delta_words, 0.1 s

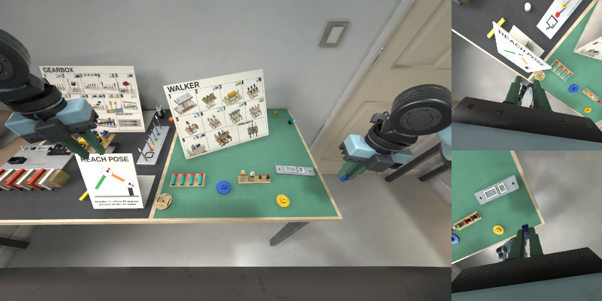R 341 362 228, 0 100 0, 98 0 -22, 11. L -328 280 240, 0 100 1, 91 -1 41, 24. Base. Head 0 49. Camera 1306, 0 76 66, 100 0 0

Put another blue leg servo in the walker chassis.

R up 8 tipaway 0 close 11 L right 0 tipaway 0 B500500500
